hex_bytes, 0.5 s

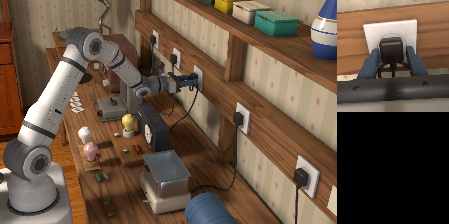R 119 636 1569, 94 -2 33, 33 0 -94, 44. Camera 1730, 1 45 89, 100 -3 0

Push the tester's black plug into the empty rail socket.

7F58037588007E4807795
